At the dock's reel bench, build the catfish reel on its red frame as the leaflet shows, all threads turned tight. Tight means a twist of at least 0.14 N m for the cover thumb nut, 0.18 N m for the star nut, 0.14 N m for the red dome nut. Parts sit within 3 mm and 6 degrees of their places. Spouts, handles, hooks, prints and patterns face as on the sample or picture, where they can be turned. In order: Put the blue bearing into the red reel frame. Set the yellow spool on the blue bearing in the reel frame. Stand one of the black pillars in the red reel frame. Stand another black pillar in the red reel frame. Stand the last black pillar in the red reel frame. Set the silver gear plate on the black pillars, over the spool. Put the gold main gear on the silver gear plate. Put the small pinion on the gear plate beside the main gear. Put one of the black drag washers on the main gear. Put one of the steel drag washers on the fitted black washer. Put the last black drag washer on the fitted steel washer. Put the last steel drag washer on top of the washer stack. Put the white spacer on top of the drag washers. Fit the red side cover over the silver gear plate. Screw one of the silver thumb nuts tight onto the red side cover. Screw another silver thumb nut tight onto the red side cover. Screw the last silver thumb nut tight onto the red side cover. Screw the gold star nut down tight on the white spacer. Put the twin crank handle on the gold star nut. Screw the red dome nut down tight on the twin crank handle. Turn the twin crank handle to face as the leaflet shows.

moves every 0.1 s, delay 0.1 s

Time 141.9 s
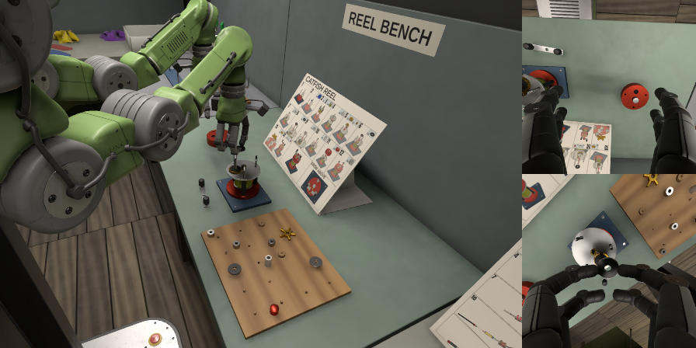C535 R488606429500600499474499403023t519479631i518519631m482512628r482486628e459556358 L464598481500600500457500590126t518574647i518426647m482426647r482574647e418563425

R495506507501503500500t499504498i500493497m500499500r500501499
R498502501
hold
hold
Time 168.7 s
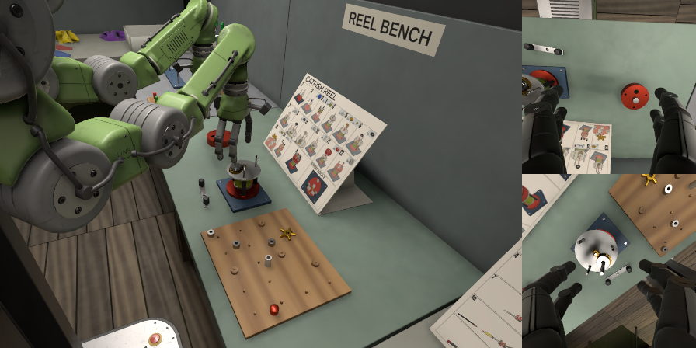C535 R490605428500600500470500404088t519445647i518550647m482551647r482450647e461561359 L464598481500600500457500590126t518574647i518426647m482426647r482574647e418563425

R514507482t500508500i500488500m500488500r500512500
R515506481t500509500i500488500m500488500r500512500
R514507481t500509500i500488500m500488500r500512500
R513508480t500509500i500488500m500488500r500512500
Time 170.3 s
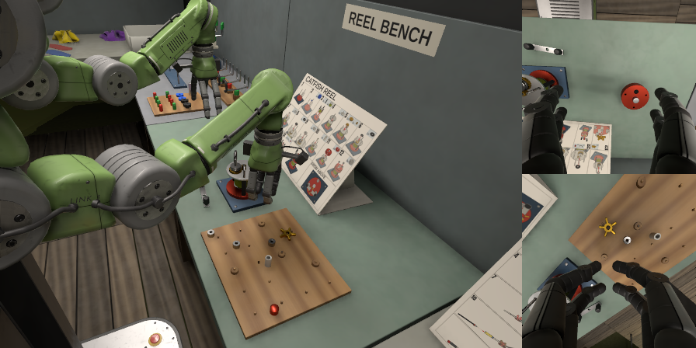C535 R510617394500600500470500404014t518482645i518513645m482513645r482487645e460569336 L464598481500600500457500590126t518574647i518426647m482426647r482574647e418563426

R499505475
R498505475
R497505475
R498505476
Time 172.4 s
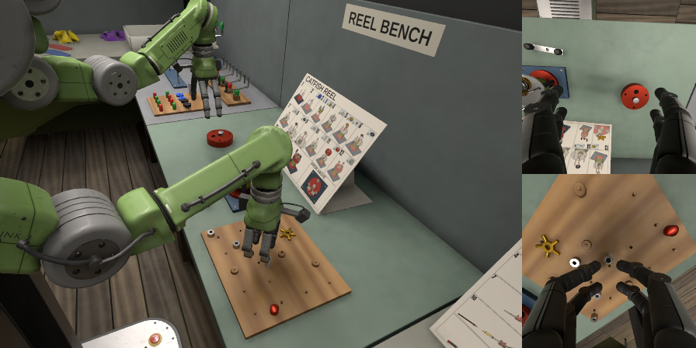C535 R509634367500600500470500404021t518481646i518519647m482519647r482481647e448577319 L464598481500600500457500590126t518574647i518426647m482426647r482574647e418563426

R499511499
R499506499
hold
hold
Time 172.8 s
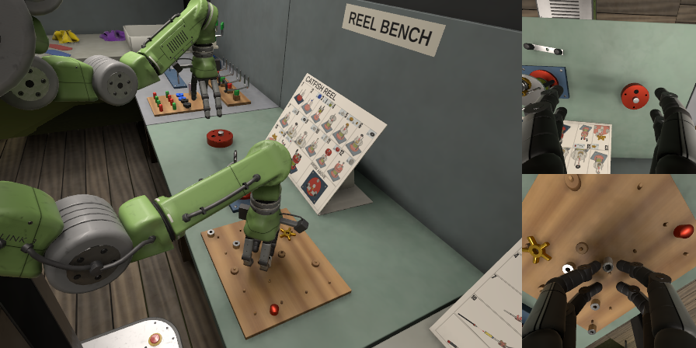C535 R509639367500600500470500404021t518481646i518519647m482519647r482481647e448579319 L464598481500600500457500590126t518574647i518426647m482426647r482574647e418563426

hold
Rt500505500i500495500m500495500r500505500
R499499499500501500500
Rt500505500i500495500m500495500r500505500
R499500499500499500500t500501499i500498499m500498499r500502499
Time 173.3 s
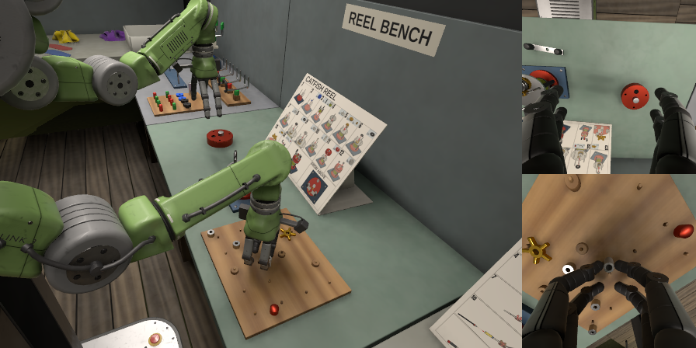C535 R509639367500600500470500405013t518485646i518515647m482515647r482485647e448579319 L464598481500600500457500590126t518574647i518426647m482426647r482574647e418563426

Rt500504499i500493498m500494498r500506498
Rt500507497i500488495m500490495r500511495
Rt500509497i500487495m500488495r500512495
R500498499
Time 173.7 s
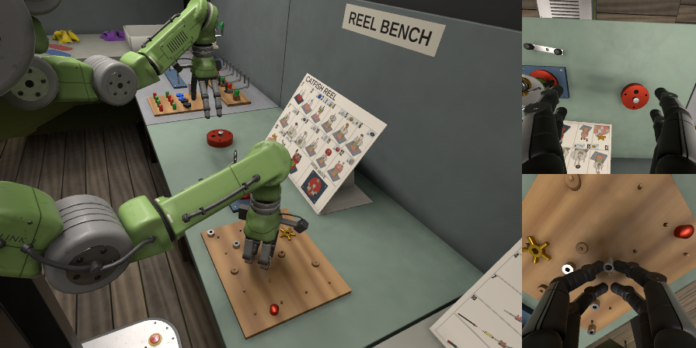C535 R509639367500600500471500404010t518486646i518513646m482507644r482493644e448579319 L464598481500600500457500590126t518574647i518426647m482426647r482574647e418563426

R500493499t500509496m500494498
R499488500
R497481504
R496475511
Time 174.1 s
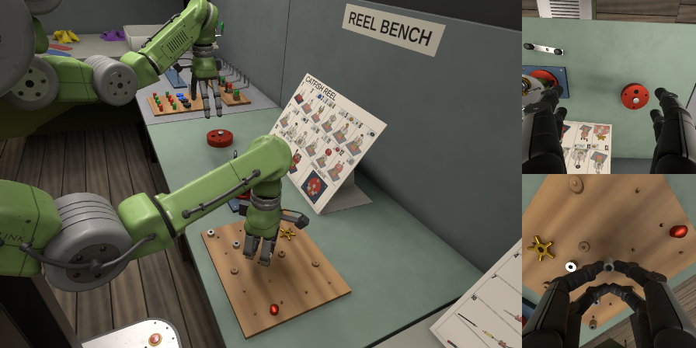C535 R509636367500600500471500404009t518487646i518513646m482506643r482494643e448579319 L464598481500600500457500590126t518574647i518426647m482426647r482574647e418563426

R492472524
R488472536
R485473543
R484474546
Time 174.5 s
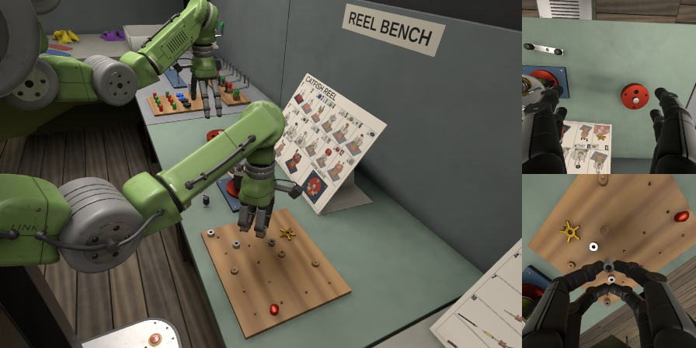C535 R505624379500600500471500404009t518487646i518513646m482506643r482494643e451575323 L464598481500600500457500590126t518574647i518426647m482426647r482574647e418563426

R484475547
R484475546
R484475546
R484475546
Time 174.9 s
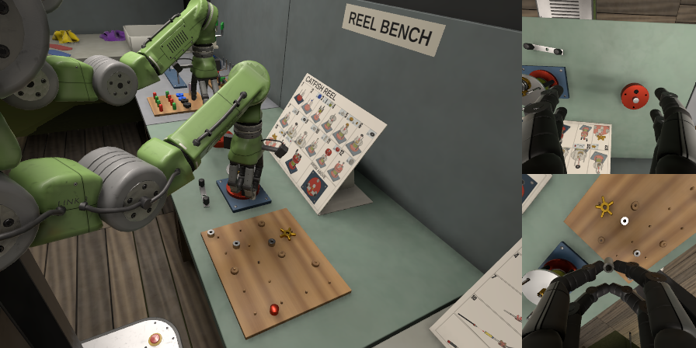C535 R498613399500600499471499404009t518487646i518513646m482506643r482494643e456569335 L464598481500600500457500590126t518574647i518426647m482426647r482574647e418563426

R484475546
R484476545
R484478544
R485482541
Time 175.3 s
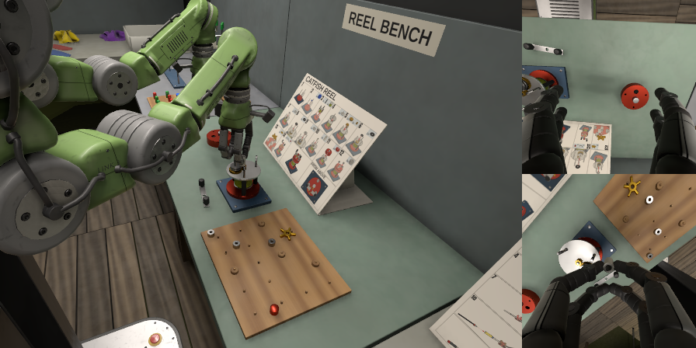C535 R491603420500600499471499404009t518487646i518513646m482506643r482494643e459562351 L464598481500600500457500590126t518574647i518426647m482426647r482574647e418563425

R489491532
R493499521
R496502509
R499501501
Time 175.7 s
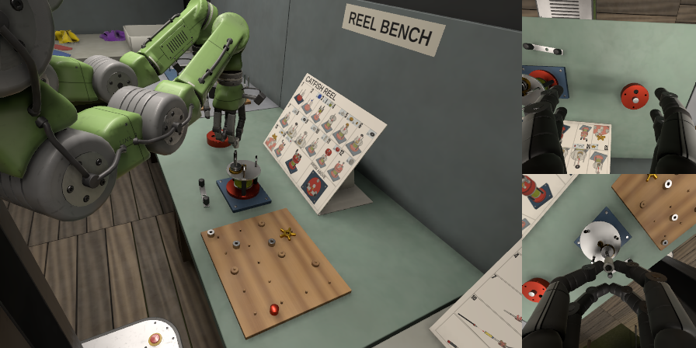C535 R486600433500600499471499404009t518487646i518513646m482506643r482494643e460557363 L464598481500600500457500590126t518574647i518426647m482426647r482574647e418563425

hold
hold
R499503498
R499507499
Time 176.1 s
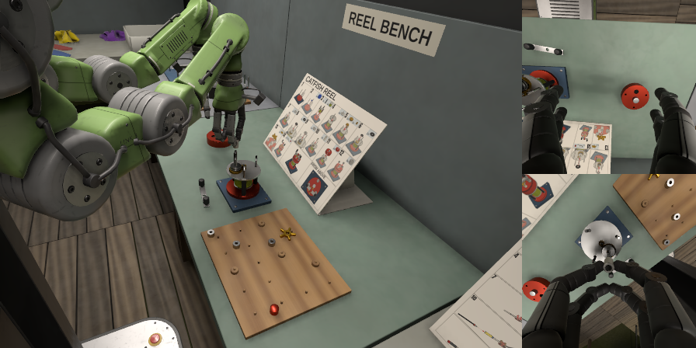C535 R486601433500600500471500404009t518487646i518513646m482506643r482494643e460557363 L464598481500600500457500590126t518574647i518426647m482426647r482574647e418563425

R500509499
R500509499
R500513498
R499517498
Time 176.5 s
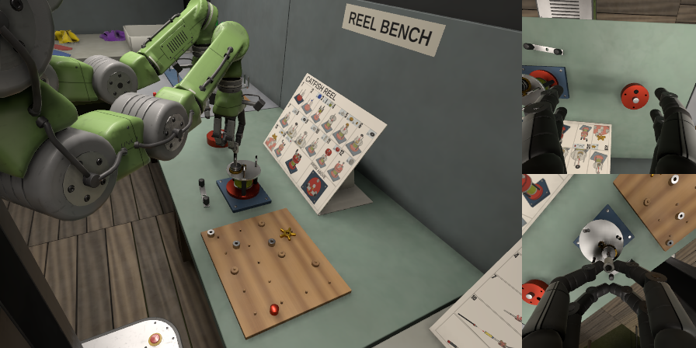C535 R486605433500600500471500404009t518487646i518513646m482506643r482494643e460559363 L464598481500600500457500590126t518574647i518426647m482426647r482574647e418563425

R499519498
R499519499
R500515499
R500510499
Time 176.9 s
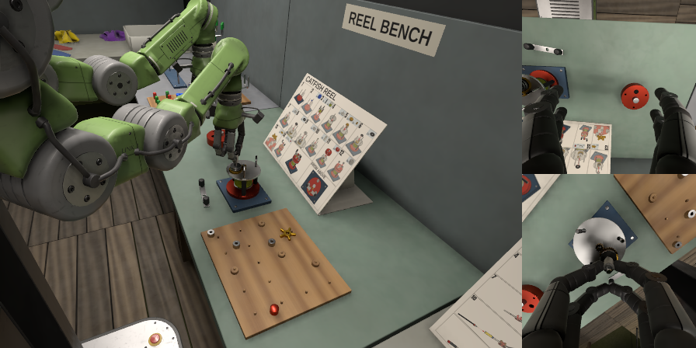C535 R486614433500600500471499404009t518487646i518513646m482506643r482494643e459563362 L464598481500600500457500590126t518574647i518426647m482426647r482574647e418563425

hold
R499501499
R499500498
hold
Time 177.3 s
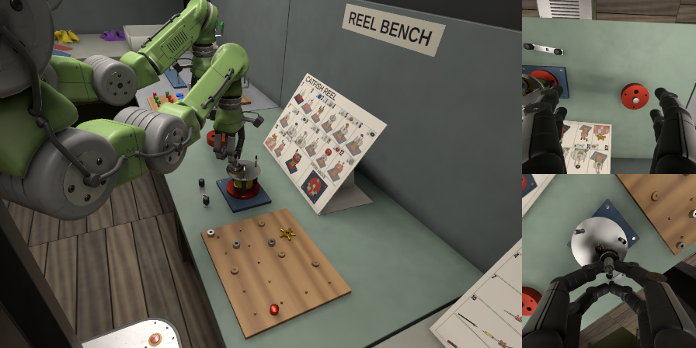C535 R486615433500600500471500404009t518487646i518513646m482506643r482494643e459565362 L464598481500600500457500590126t518574647i518426647m482426647r482574647e418563425

hold
Rt500505498i500492497m500497499r500503499
Rt500501500i500499500m500499500r500501500
Rt500499500i500501500m500501500r500499500
Rt500499500i500501500m500502500r500499500
Rt500498500i500502500m500502500r500498500
Rt500498500i500502500m500503500r500497500
Rt500498500i500502500m500502500r500498500
Rm500505501r500495501
Rt500499500i500501500m500506502r500494502
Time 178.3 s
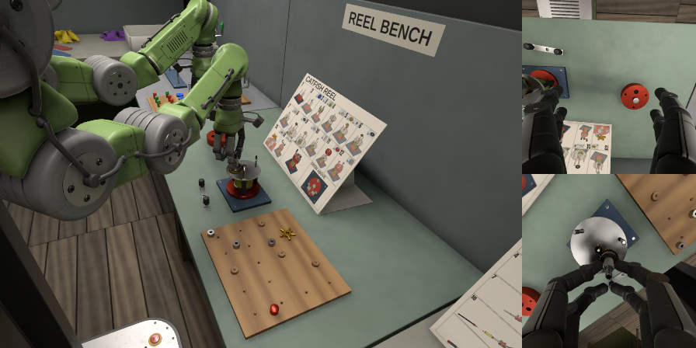C535 R486616433500600500471500404016t518484646i518516646m482510644r482490644e459565361 L464598481500600500457500590126t518574647i518426647m482426647r482574647e418563425

Rt500499500i500501500m500506502r500494502
Rm500505502r500495502
Ri500501500
hold
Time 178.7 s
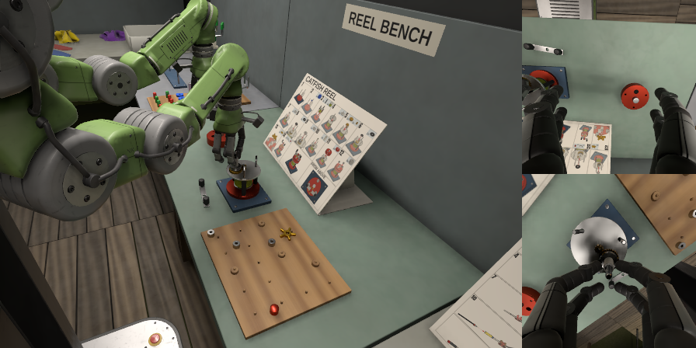C535 R486616433500600500471500404019t518483646i518518646m482517646r482483646e459565361 L464598481500600500457500590126t518574647i518426647m482426647r482574647e418563425

Rm500501500r500499500
Rm500501500r500499500
R499496499 L500501501t500495500i500505500m500505500r500495500
R499490499 L501506507t500490500i500510500m500510500r500490500
R500480499 L503514515t500488500i500512500m500512500r500488500e506505512
R500468499 L506523525t500496501i500507502m500507502r500493502e509506517
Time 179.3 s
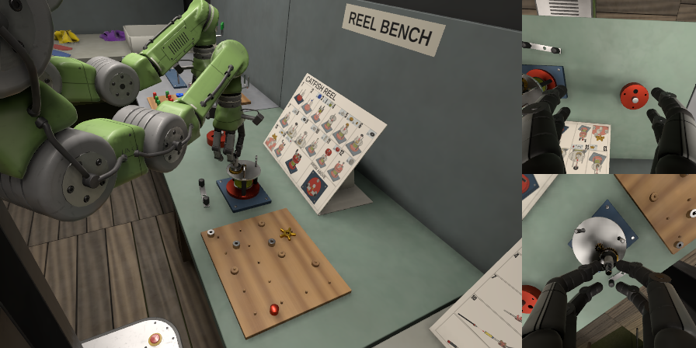C535 R486613433500600500471500404019t518482646i518518646m482518646r482482646e459564362 L464600484500600500457500590117t518567647i518433647m482433647r482567647e418564427

R503463493500504500500 L508530532501500500500t500504500i500500499m500500499r500500499e512510522
R509470477500513500500 L509535537t500501499i500501499m500501499r500499499e514511525
R516479463500521500500e502492476 L509536539t500498499i500502499m500502499r500498499e514509528
R520488455499525500500e501490470 L509536536t500495500e513508527
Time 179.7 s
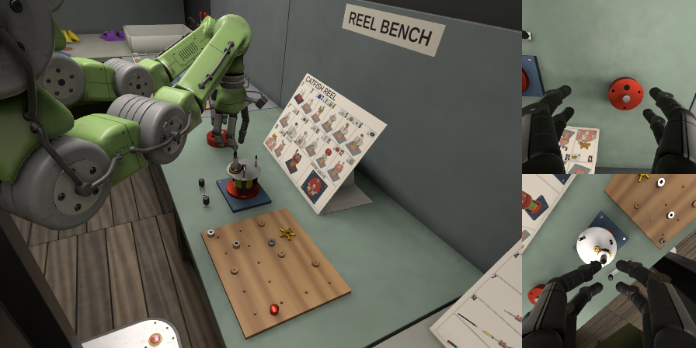C535 R489600427500600501459501409019t518482646i518518646m482518647r482482646e460559360 L468615499499600499457501590111t518565647i518438647m482438647r482562647e423567436

R521494452499526501500 L507534530t500490502i500514502m500514502r500486502
R521498451499527501500 L504529521502501499500t500499500i500501500m500501500r500499500
R521499452499527500500 L502520512t500500499i500498500m500498500r500502500
R521501452499527500500 L501510504t500503499
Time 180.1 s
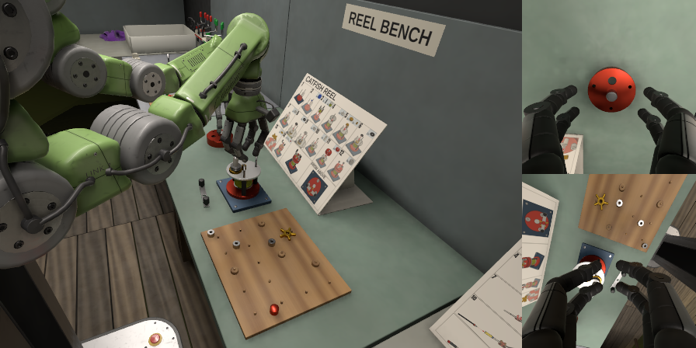C535 R498597408500600501428501431019t518482646i518518646m482518647r482482646e460558346 L470628510499600499458500591099t518559647i518444648m482444648r482556648e428569446

R522501451499527500500
R522501450499527500500
R523501450499527500500
R523501450499527500500
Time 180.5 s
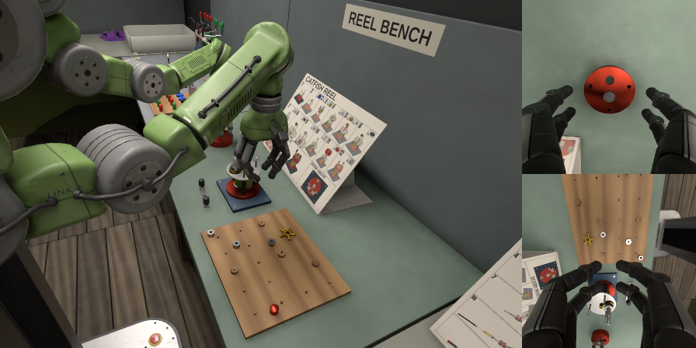C535 R508597388500600501407501464019t518482646i518518646m482518647r482482646e459560335 L471630511500600500458500591105t518561647i518440647m482440647r482561647e428570446

R523501450499527500500 L499499499
R523500449499527500500
R523500449499527501500
R523501448499527500500
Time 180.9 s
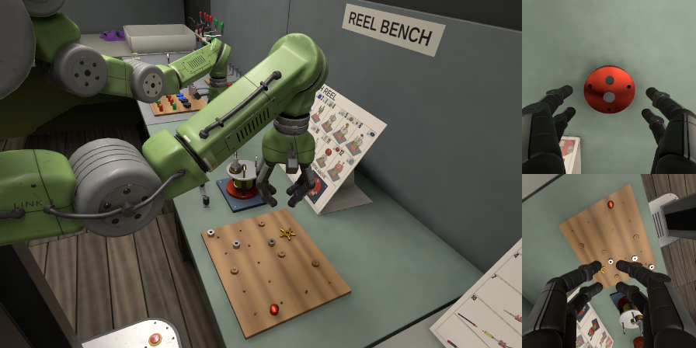C535 R518597367500600501400500504019t518482646i518518646m482518647r482482646e459562326 L471630511500600500458500591105t518561647i518439647m482439647r482561647e428570446

R522501448499527500500
R522501448499527500500
R522500448499527500500
R522500448499527500500
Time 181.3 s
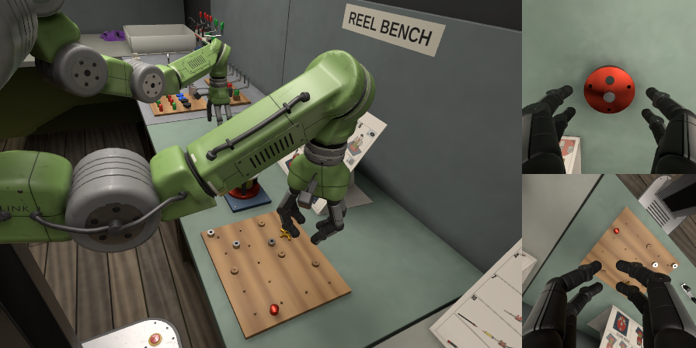C535 R529597346500600501410499543019t518482646i518518646m482518647r482482646e461562321 L471630511500600500458500591105t518561647i518439647m482439647r482561647e428570446

R522500448499527500500
R521500447499526500500
R520500448499525499500e516496488
R518500452499524499500e515494488
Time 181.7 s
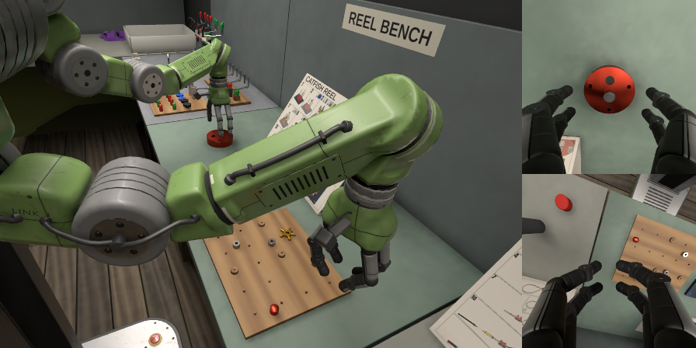C535 R539597324499600501433499574019t518482646i518518646m482518647r482482646e466562317 L471630511500600500458500591105t518561647i518439647m482439647r482561647e428570446

R515499459499521499500e514494489 Le501501501
R511499470499515500500e511496492
R507499481500509500500e508498495
R503499491500504499500e504500498
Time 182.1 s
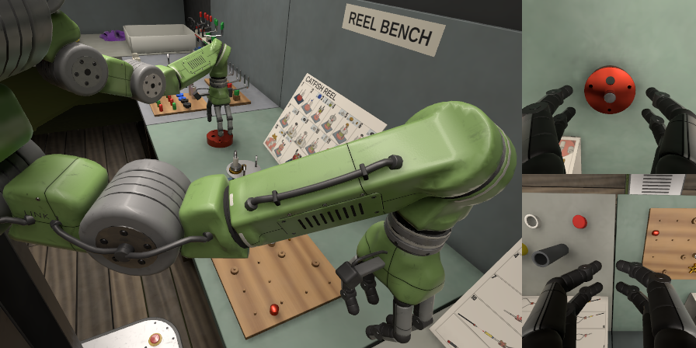C535 R545597308499600500456499590019t518482646i518518646m482518647r482482646e472560312 L471630511500600500458500591105t518561647i518439647m482439647r482561647e428570446

hold
hold
hold
R499500500
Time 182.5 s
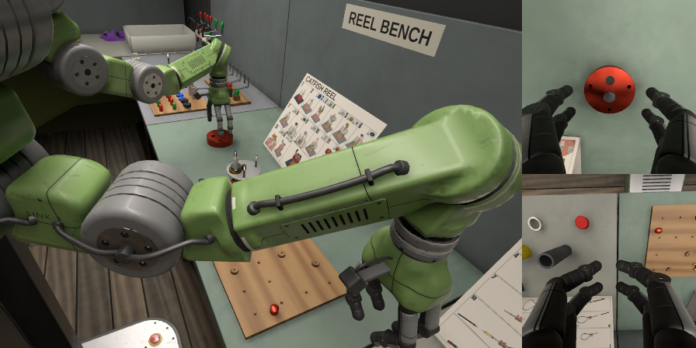C535 R546597307500600500458500591019t518482646i518518646m482518647r482482646e473560311 L471630511500600501458500591105t518561647i518439647m482439647r482561647e428570446

L500503500
L500512500
L500520500
L499524500
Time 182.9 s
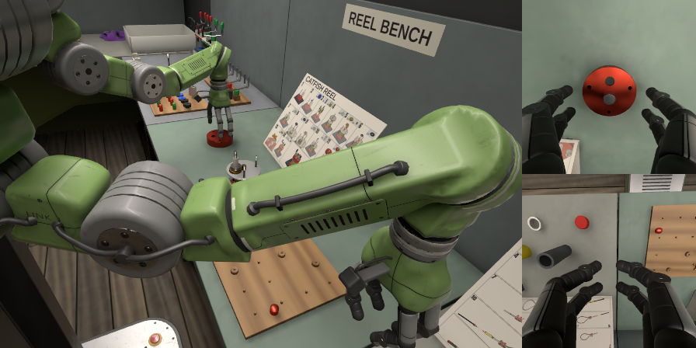C535 R546597307500600500458500591019t518482646i518518646m482518647r482482646e473560311 L471634511500600500458500591105t518561647i518439647m482439647r482561647e428571446

L499522500
L499516500
L499510499500500500500
L499504499
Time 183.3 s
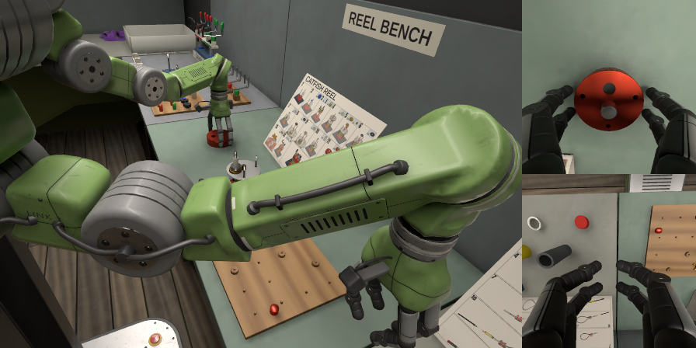C535 R546597307500600500458500591019t518482646i518518646m482518647r482482646e473560311 L471642511500600500458500591105t518561647i518439647m482439647r482561647e428573447

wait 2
Lt500496500
L499499499500501500500t500491500i500506500m500506500r500494500
Lt500488500i500510500m500510500r500490500
L499499499500499500500t500491500i500511500m500511500r500489500
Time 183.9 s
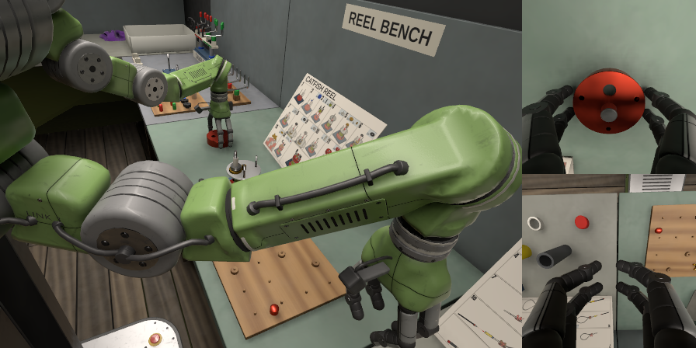C535 R546597307500600500458500591019t518482646i518518646m482518647r482482646e473560311 L471643511500600500459500591101t518557647i518440647m482440647r482560647e428573447

Lt500504500i500500501m500500501r500500501
Lt500497501i500509501m500509501r500493501
Lt500489500i500519500m500520500r500481500
Lt500484500i500526499m500526499r500474499
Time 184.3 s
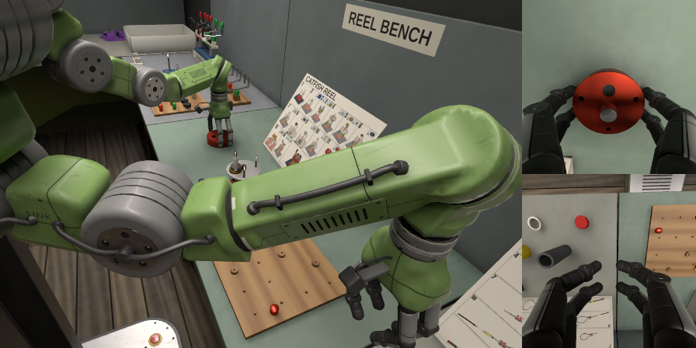C535 R546597307500600500458500591019t518482646i518518646m482518647r482482646e473560311 L471643511500600500458500591092t518554647i518446648m482446648r482554648e428573447

Lt500485500
Li500523499
hold
Lm500523499
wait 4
L500494499
L500487498
L501478494
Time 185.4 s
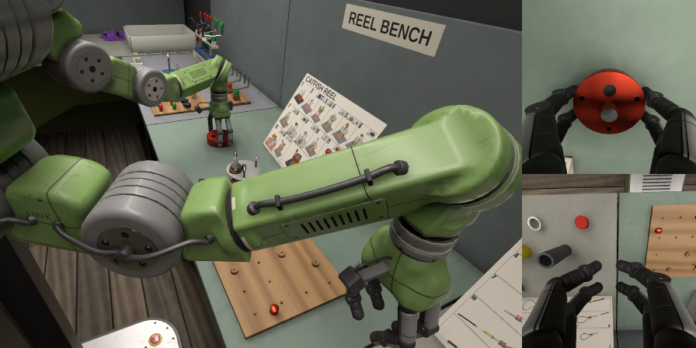C535 R546597307500600500458500591019t518482646i518518646m482518647r482482646e473560311 L471642511500600500458500591087t519552647i518449648m482448648r482552648e428573447

L503472487
L507470473
L511470460
L513471453
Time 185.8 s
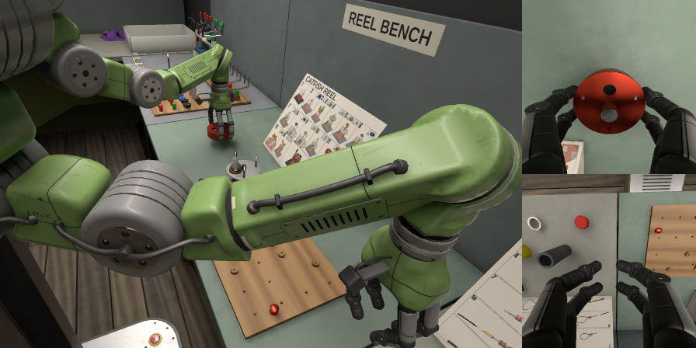C535 R546597307500600500458500591019t518482646i518518646m482518647r482482646e473560311 L473632506500600500458500591087t519552647i518449648m482448648r482552648e427573442

L515471451
L515472450499500500500
L514473450
L514474450
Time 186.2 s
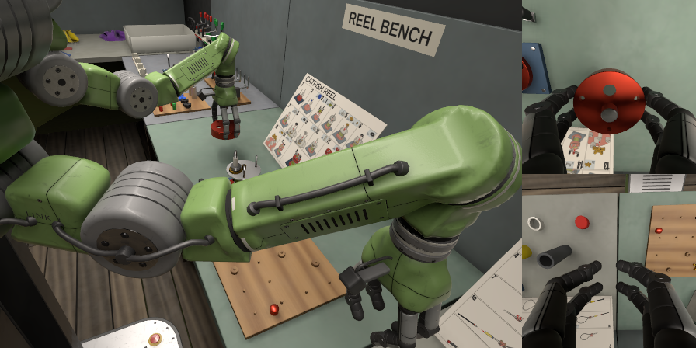C535 R546597307500600500458500591019t518482646i518518646m482518647r482482646e473560311 L479620485500600501458499591087t519552647i518449648m482448648r482552648e426573431

L514473450
L515473450
L515473450
L514474450
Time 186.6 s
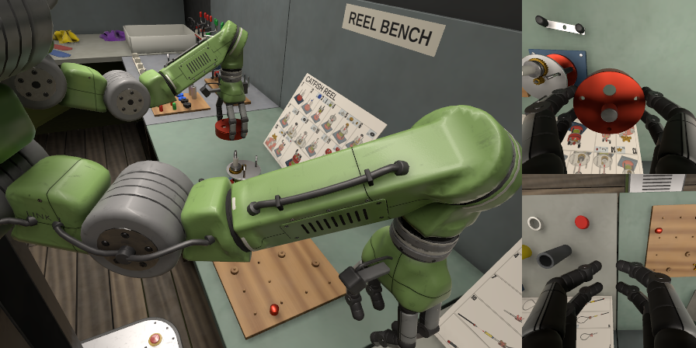C535 R546597307500600500458500591019t518482646i518518646m482518647r482482646e473560311 L486608464500600501458499591087t519552647i518449648m482448648r482552648e426570422

L514475450
L514481450
L513489453
Re501501500 L509503466e499492489
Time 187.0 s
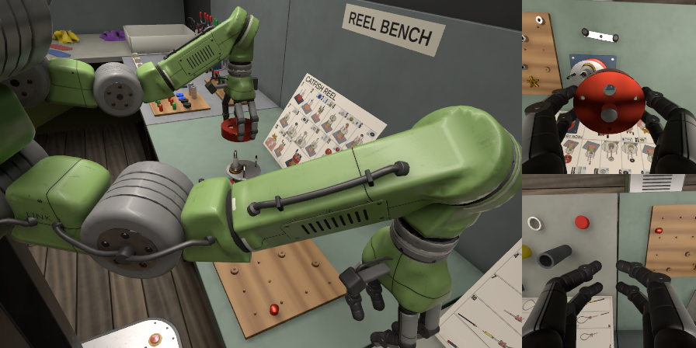C535 R546597307500600500458500591019t518482646i518518646m482518647r482482646e473560311 L493598443500600501458499591087t519552647i518449648m482448648r482552648e426564415

L504513480e498500493
L501512492e498504497
hold
hold
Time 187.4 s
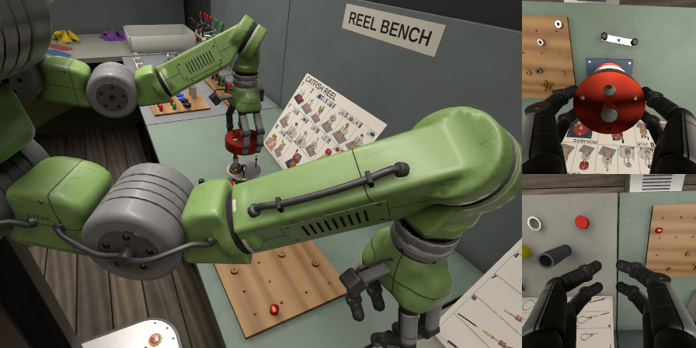C535 R546598307500600500458500591019t518482646i518518646m482518647r482482646e473560311 L496602433499600500458499591087t519552647i518449648m482448648r482552648e426563411

hold
hold
L499499499
L499502500
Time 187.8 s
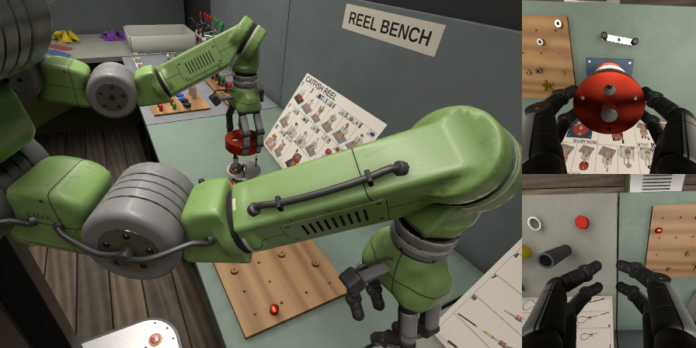C535 R546597307500600500458500591019t518482646i518518646m482518647r482482646e473560311 L496602433500600500458500591087t519552647i518449648m482448648r482552648e426563411

L500507501500501500500
L500511501500502500500e501505500
L500515501e498504500
L499515500
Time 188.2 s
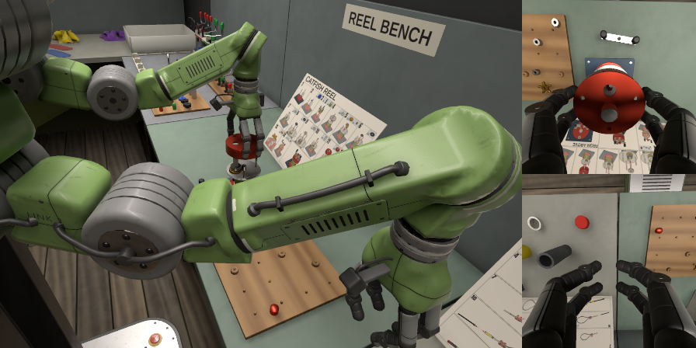C535 R546598307500600500458500591019t518482646i518518646m482518647r482482646e473560311 L496606433499600500459500591087t519552647i518449648m482448648r482552648e426565411

L499512500
L499509500
L499508500
L499505500500500499500
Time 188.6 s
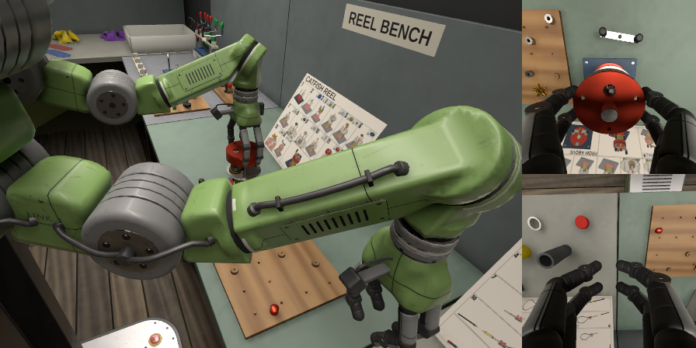C535 R546597307500600500458500591019t518482646i518518646m482518647r482482646e473560311 L496611433499600500459500591087t519552647i518449648m482448648r482552648e425567411

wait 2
L498499500
hold
L499502500
L499507500t499486500i501523499m501523499r501475499
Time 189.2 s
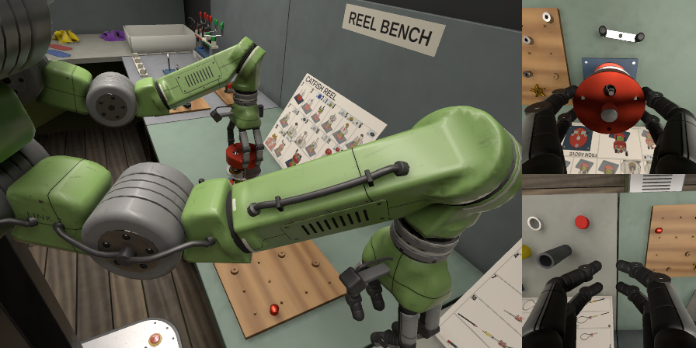C535 R546597307500600500458500591019t518482646i518518646m482518647r482482646e473560311 L496612433500600500459500591087t519552647i518449648m482448648r482552648e424569411

L499512500i501523499m501523499r501475499
L499515501i501523499m501523499r501475499
L499514500i501523499m501523499r501475499
L497515500i501522499m501523499r501475499
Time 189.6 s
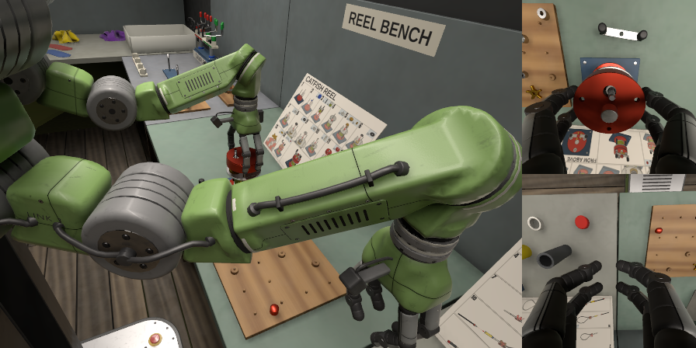C535 R546597307500600500458500591019t518482646i518518646m482518647r482482646e473560311 L496616433500600500459500591087t519552647i518449647m482448648r482552647e424571411

L497513500
hold
hold
hold
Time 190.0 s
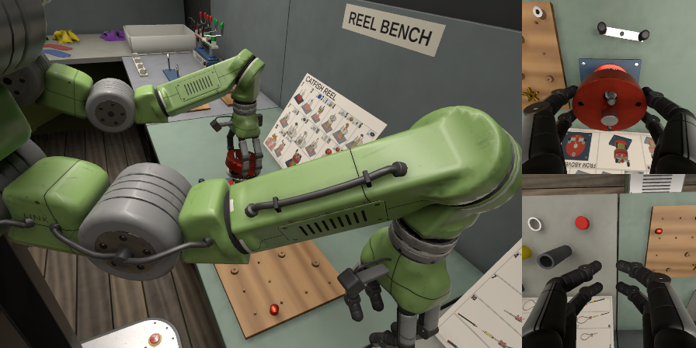C535 R546597307500600500458500591019t518482646i518518646m482518647r482482646e473560311 L496619433500600500459500591088t519553647i518449647m482449647r482552647e424572411

hold
L499501501
L499496501
L500492501
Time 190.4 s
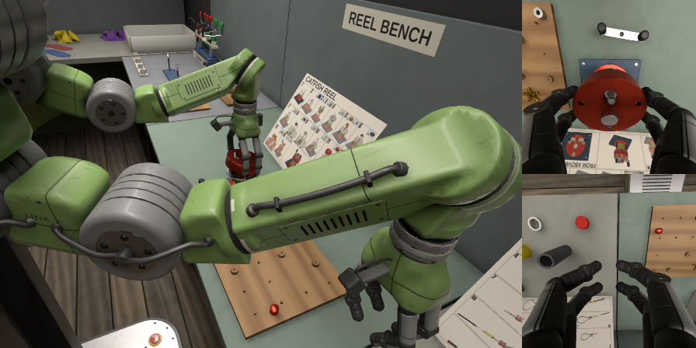C535 R546597307500600500458500591019t518482646i518518646m482518647r482482646e473560311 L496618433500600500459500591088t519553647i518449647m482449647r482552647e424572411

L499488501
L499489501
hold
hold
